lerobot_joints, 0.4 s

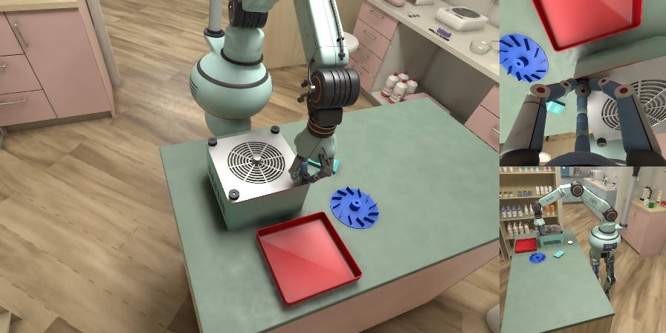R joints 97 49 70 5 62 127, -74 -625 1005, 0 0 -100, -69 72 0, 20, tips 0 -18 147, 16 10 146, -16 8 146. Torso joints 318. Base. Camera -414 -1019 1560, 29 61 -74, 93 -35 7
{"j1.pos": 96.6, "j2.pos": 49.0, "j3.pos": 69.7, "j4.pos": 4.7, "j5.pos": 61.8, "j6.pos": 127.5, "grip.pos": 14, "thumb_x.pos": 0.0, "thumb_y.pos": -18.3, "thumb_z.pos": 146.9, "index_x.pos": 15.6, "index_y.pos": 10.1, "index_z.pos": 146.3, "middle_x.pos": -15.5, "middle_y.pos": 7.8, "middle_z.pos": 146.3, "t1.pos": 318.0, "forward.pos": 0.0, "left.pos": 0.0, "turn_left.pos": 0.0}

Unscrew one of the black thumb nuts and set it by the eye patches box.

{"j1.pos": 96.6, "j2.pos": 48.9, "j3.pos": 69.7, "j4.pos": 4.7, "j5.pos": 61.8, "j6.pos": 71.6, "grip.pos": 3, "thumb_x.pos": 0.0, "thumb_y.pos": -4.4, "thumb_z.pos": 140.3, "index_x.pos": 1.2, "index_y.pos": -1.1, "index_z.pos": 137.8, "middle_x.pos": 0.8, "middle_y.pos": 0.4, "middle_z.pos": 137.6, "t1.pos": 318.0, "forward.pos": 0.0, "left.pos": 0.2, "turn_left.pos": 0.0}
